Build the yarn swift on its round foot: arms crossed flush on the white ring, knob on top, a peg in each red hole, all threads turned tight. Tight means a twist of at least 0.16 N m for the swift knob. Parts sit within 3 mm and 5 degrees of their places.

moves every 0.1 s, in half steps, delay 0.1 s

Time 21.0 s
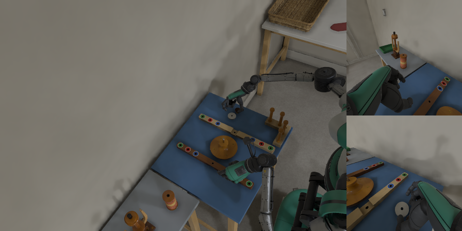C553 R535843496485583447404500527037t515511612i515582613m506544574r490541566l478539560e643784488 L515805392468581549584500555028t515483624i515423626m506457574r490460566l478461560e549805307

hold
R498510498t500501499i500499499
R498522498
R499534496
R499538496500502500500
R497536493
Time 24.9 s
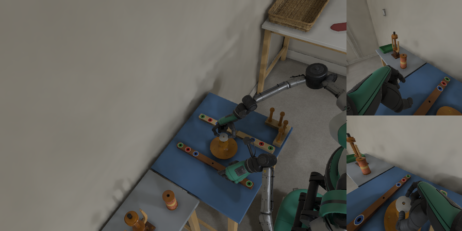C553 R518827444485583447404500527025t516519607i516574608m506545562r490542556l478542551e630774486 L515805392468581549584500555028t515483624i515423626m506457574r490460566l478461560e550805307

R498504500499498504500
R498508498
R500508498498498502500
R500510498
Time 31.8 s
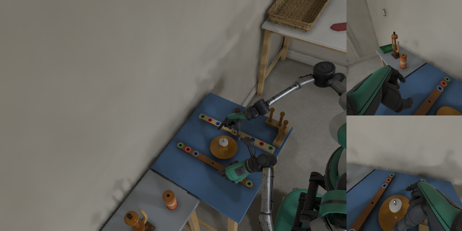C553 R525825448466582455421501561072t515488623i515606624m506543574r490540566l479539559e640775489 L515805392468581549584500555028t515483624i515423626m506457574r490460566l478461560e550805307

R502500500e509558488
Re509558486
Re506558481
Re505562479
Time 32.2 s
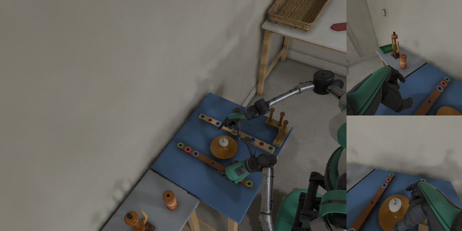C553 R526825448466582455421501561072t515488623i515606624m506543574r490540566l479539559e642787487 L515805392468581549584500555028t515483624i515423626m506457574r490460566l478461560e550805307

R502500500e504562474
Re503564470
R500500500500498500500e500564463
R500500500e497566456
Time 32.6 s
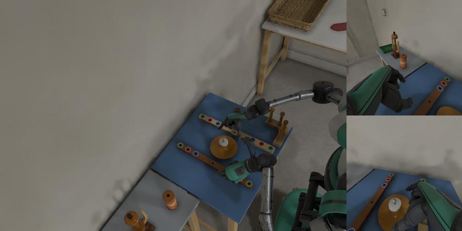C553 R526825448466582455421501561072t515488623i515606624m506543574r490540566l479539559e643799482 L514805392468581549584500555028t515483624i515423626m506457574r490460566l478461560e549805307

Re495566450
R502502500e492566445
Re489564438
Re486562431
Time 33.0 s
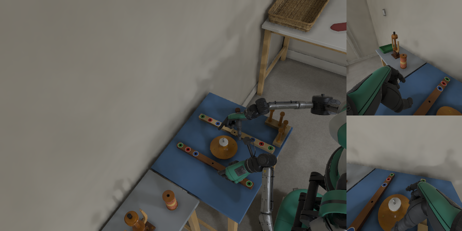C553 R526825448466582454420501560072t515488623i515606624m506543574r490540566l479539559e642812472 L515805392468581549584500555028t515483624i515423626m506457574r490460566l478461560e550805307

R502500500500502500500t501503501i500497501e485554429
R506504501500510500500t500508502i499492502e493538449
R510504502500518500500t500511501i499489501e504522472
R513506505500528500500t500511501i500488501
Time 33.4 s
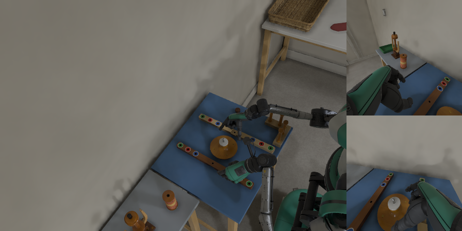C553 R526825449464582456423501564064t515492624i515601625m506543574r490540566l479539559e639823459 L514805392468581549584500555028t515483624i515423626m506457574r490460566l478461560e550805307

R517506508500534500500t500511500i500488500
R519508508502538500500t500511500i500488500
R521508509502540500500t500510500i500489500
R521508507500540500500t500510500i500495500
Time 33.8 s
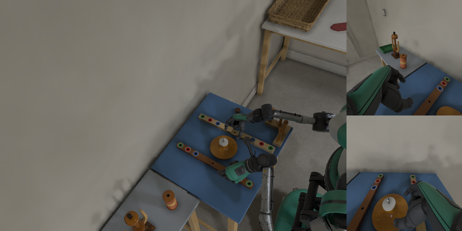C553 R529827451455582466440500580042t515507625i515585625m506543574r490540566l479539559e642827455 L515805392468581549584500555028t515483624i515423626m506457574r490460566l478461560e549805307

R519508508500540500500t500508500i500495500
R519508506500540498500t500502500i500496500
R519508506502540498500t500502500
R519508506502540500500t500499500
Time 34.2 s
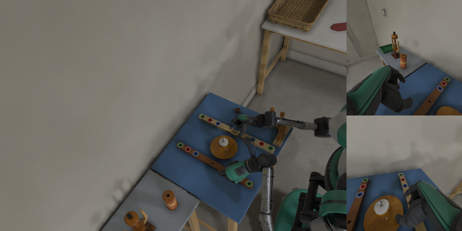C553 R533828453447582479465500594032t515514625i515578625m506543574r490540566l479539559e643830450 L515805392468581549584500555028t515483624i515423626m506457574r490460566l478461560e549805307

R519508508502540500500t500505499i501494499m500500499r500500499l500501499
R519508508500540500500t500500499i500499500m500501500r499500500l500500501
R517508506500540500500t500501500i500501500r499500500e484504478
R517508506500540500500m500500501r500500501e484498488
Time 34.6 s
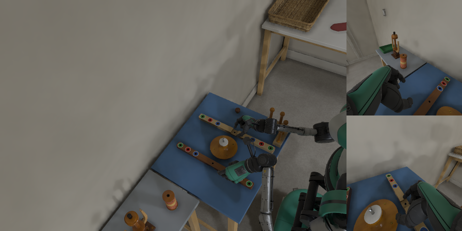C553 R537830455442582495492500600028t515516624i515575625m506544574r490540566l478539559e641832444 L515805392468581549584500555028t515483624i515423626m506457574r490460566l478461560e549805307

R517506508502540500500e482498490
R517508508500540500500r501500500e479500483
R517510506500540498500
R517508508500540498500
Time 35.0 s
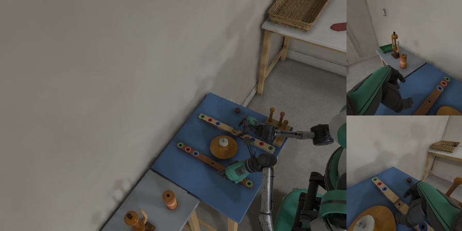C553 R540831457443581512520500598030t515516625i515577625m506544575r490540567l478539560e638832441 L515805392468581549584500555028t515483624i515423626m506457574r490460566l478461560e550805307

R515508505500540500500
R513516505500540500500
R511526505502538500500
R506534501500530500500e485500466
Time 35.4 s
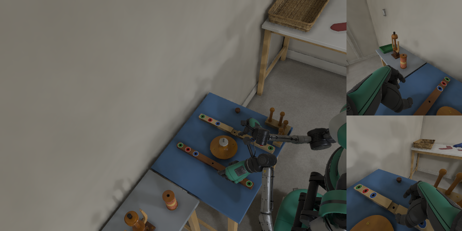C553 R543834459448581527546500589030t515516625i515577625m506543575r490540566l478539560e633832435 L515805392468581549584500555028t515483624i515423626m506457574r490460566l478461560e550805307

R502534498500522500500
R500522498500512500500
hold
hold
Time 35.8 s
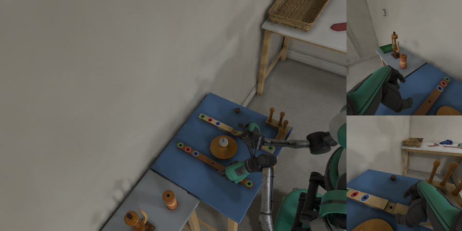C553 R544839459452581534558499582030t515516625i515577625m506543575r490540566l478539560e631832430 L515805392468581549584500555028t515483624i515423626m506457574r490460566l478461560e550805307

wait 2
R496506501t500501500i500499500
R492516500t500506499i500495499m500500499r500500499l501501499
R489526502t500503500i500498500l501500500
R491530502t500503500i500497500
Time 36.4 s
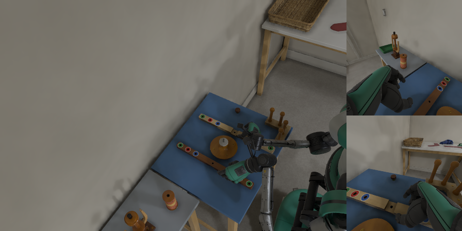C553 R543841459452581534557500582027t515517624i515576625m506543575r490540566l479539560e630832430 L515805392468581549584500555028t515483624i515423626m506457574r490460566l478461560e550805307

R493528503500498500500t501507499i501493499m500500498r500500498l500500499
R496522501t500503500i500496500m500500501r500500501l499500500
R498514502t500504500i500497500m500500501l500501500
R500508502t499498501i499498501l500500501
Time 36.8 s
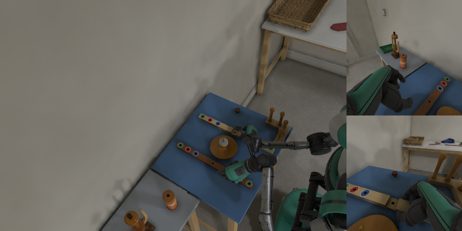C553 R541846460452581534557499582018t516523624i516570624m506543573r490540565l479539559e631832429 L514805392468581549584500555028t515483624i515423626m506457574r490460566l478461560e550805307

hold
Ri500496500
Rt500499500i500494500
Rt500504499i500498499
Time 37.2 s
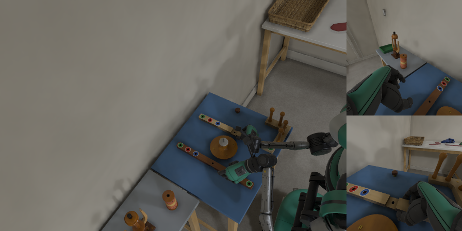C553 R541847460452581534557499582019t515522625i515569626m506543574r491540566l479539560e631832429 L515805391468581549584500555028t515483624i515423626m506457574r490460566l478461560e550805307

Rt501509498i501494498m500500499r500500498l500500499
Rt501514497i502489497m500500497r500500497l500500497
R500494500t501516496i502486496
R500480500t501515497m500500497r500500497l501500497
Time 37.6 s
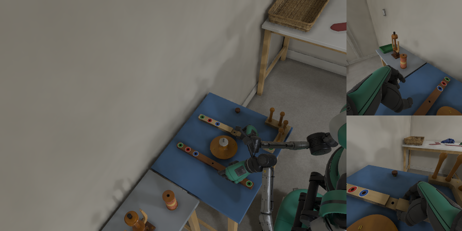C553 R541847460453581534557499582016t515524624i515566625m506543573r491540565l479539558e631832429 L515805392468581549584500555028t515483624i515423626m506457574r490460566l478461560e550805307

R496452499502496502500t501512497i501489497m500500497r500500497l501501497
R491420496502490502500t501510498i501491498m500500497
R483404492502478502500t501511498m500500497r499500497l500500498e476486523
R476408489500468500500t501512497i502489497m500500497r499500497l500500498e479484528
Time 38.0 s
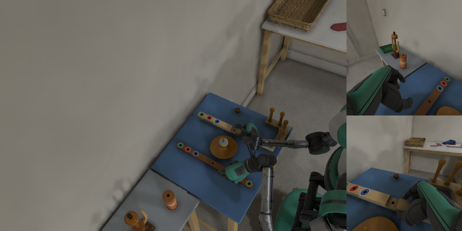C553 R540839460451581532554499584016t515524624i515566625m507544569r491540561l480540555e629831430 L514805392468581549584500555028t515483624i515423626m506457574r490460566l478461560e550805307

R472420488500462500500t501514497i502487497m500500497l500500498e482486527
R468426487500458500500m500500497r500501497l500501498e483486523
R472436488500462500500i502486496m500500497e485488521
R477448491500470502500m500501498l500501499
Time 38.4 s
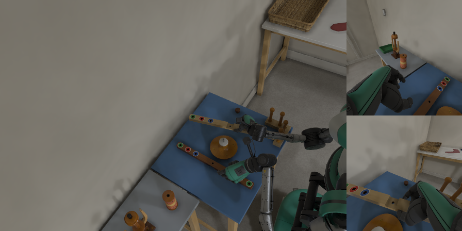C553 R535822457445581520532499595015t515525624i515566625m507544566r490540558l479540552e625828435 L514805392468581549584500555028t515483624i515423626m506457574r490460566l478461560e550805307

R487468493500482502500m500501498r500501499l500501499
hold
R498496498502498500500
Ri502487496r500502499
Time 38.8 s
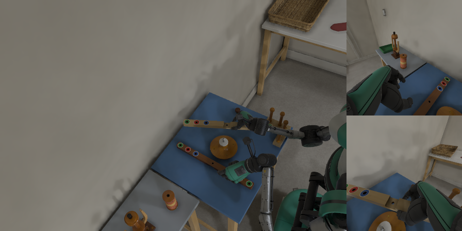C553 R531815455443581511518499598016t515524624i515566625m507545563r490541557l478541551e622826437 L514805392468581549584500555028t515483624i515423626m506457574r490460566l478461560e550805307

hold
R502498500500500502500
R500496500e502488539
Re500470574
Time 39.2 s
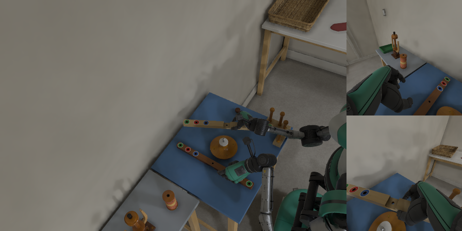C553 R531815455443581512518498598016t515524624i515566625m507545563r490543556l478541551e623827437 L514805392468581549584500555028t515483624i515423626m506457574r490460566l478461560e550805307

Re498458592
R502496500e498452585
Re496446581
R500494498e496440573
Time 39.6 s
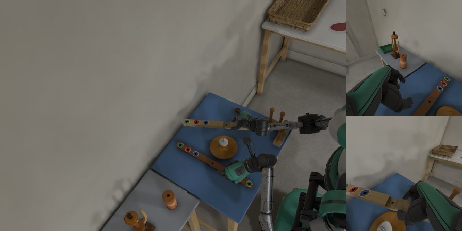C553 R531815455442581512518498598016t515524624i515566625m507545563r490543556l478541551e622819453 L514805392468581549584500555028t515483624i515423626m506457574r490460566l478461560e550805307

R500496500e496438567
Re496454544
hold
hold
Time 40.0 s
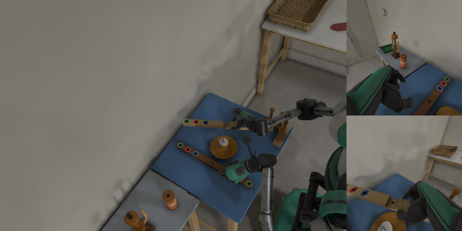C553 R531815455442581512518499598016t515524624i515566625m507545563r490543556l478541551e622808466 L515805392468581549584500555028t515483624i515423626m506457574r490460566l478461560e550805307

hold
R500498498500492500500
R496500499500482500500
R492502500500472500500
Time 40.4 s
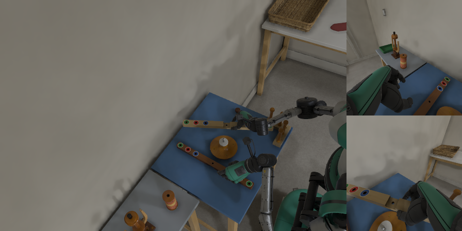C553 R531815455442581509514499599016t515524624i515566625m507545563r490543556l478541551e622808466 L514805392468581549584500555028t515483624i515423626m506457574r490460566l478461560e550805307

R490502498500464502500
R491502496500460502500e537492529
R491502496502460502500e537488529
R488500497502460502500e535488526
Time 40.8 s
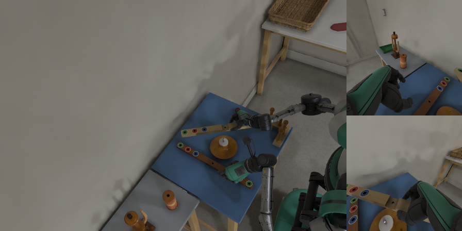C553 R529816454442581495490499599016t515524624i515566625m507545563r490543556l478541551e628807471 L514805392468581549584500555028t515483624i515423626m506457574r490460566l478461560e550805307

R486502497500460502500e534490524
R486502497500460502500
R488504497500460500500
R488502497500460500500
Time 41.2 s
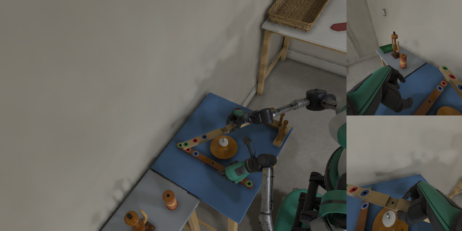C553 R526817452445581479463498593016t515524624i515566625m507545563r490543556l478541551e634805475 L514805392468581549584500555028t515483624i515423626m506457574r490460566l478461560e550805307

R486502497500460502500
R487502495498460502500
R487502495498460502500
R486502497500460502500e509482514
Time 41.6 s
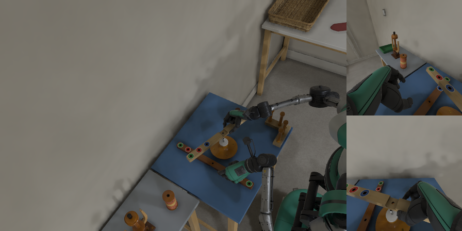C553 R524818451454581464438499579016t515524624i515566625m507545563r490543556l478541551e639803478 L514805392468581549584500555028t515483624i515423626m506457574r490460566l478461560e550805307

R489506495500462502500e506482511
R492512498500468502500e507488508
R496516499500476502500e505494503
R500514500
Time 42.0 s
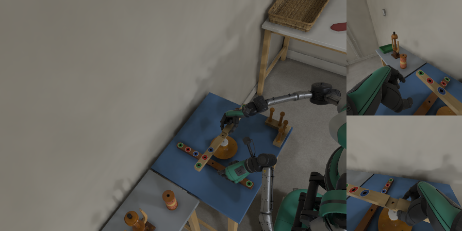C553 R522820450463581454421499561016t515524624i515566625m507545563r490543556l478541551e640800481 L514805392468581549584500555028t515483624i515423626m506457574r490460566l478461560e550805307

R502504500500496500500
hold
hold
hold
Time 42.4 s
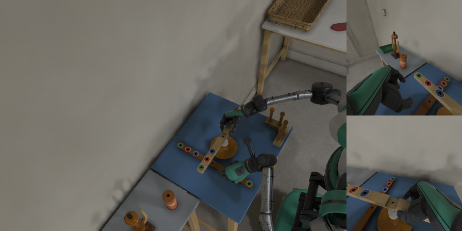C553 R522821450465581453419498559016t515524624i515566625m507545563r490543556l478541551e641800481 L514805392468581549584500555028t515483624i515423626m506457574r490460566l478461560e550805307

R500502498
R502504498
R502504498500502500500
R502502500
R502504498
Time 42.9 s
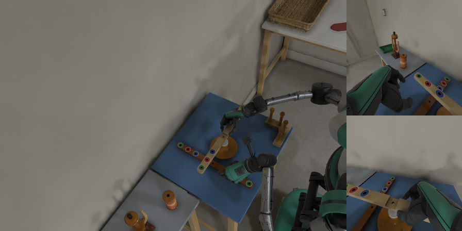C553 R522822450464581453419498559016t515524624i515566625m507545563r490543556l478541551e641800481 L514805392468581549584500555028t515483624i515423626m506457574r490460566l478461560e550805307

R502508500
R500508500
R500508500
hold
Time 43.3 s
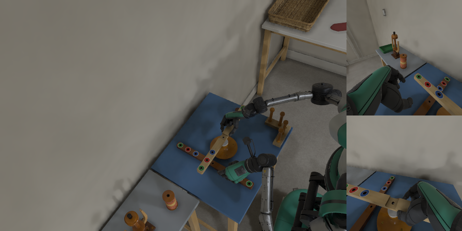C553 R522824450464581454419498559016t515524624i515566625m507545563r490543556l478541551e641801480 L514805392468581549584500555028t515483624i515423626m506457574r490460566l478461560e550805307

hold
hold
R502504500
R502514500
R500524500
